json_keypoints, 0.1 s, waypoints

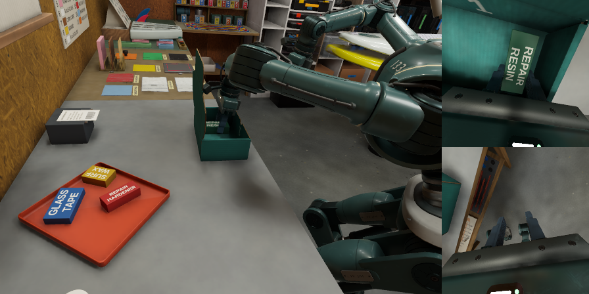R 435 -157 150, 17 3 -98, 0 -100 -3, 40. L 557 91 24, 12 13 -98, 73 -69 0, 41. Base. Camera 101 758 460, 46 -70 -54, -80 -59 9
{"right": {"points": [413.9, -160.7, 268.2, 434.7, -127.5, 150.9, 434.7, -187.4, 149.3]}, "left": {"points": [542.3, 74.9, 141.6, 578.9, 69.6, 23.4, 534.3, 111.6, 23.6]}, "base": [0.0, 0.0, 0.000]}

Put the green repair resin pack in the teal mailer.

{"right": {"points": [414.8, -160.6, 267.7, 435.5, -127.5, 150.3, 435.5, -187.3, 148.7]}, "left": {"points": [541.7, 77.6, 141.6, 581.3, 68.8, 23.2, 529.6, 117.7, 23.7]}, "base": [-0.2, 0.3, -0.001]}
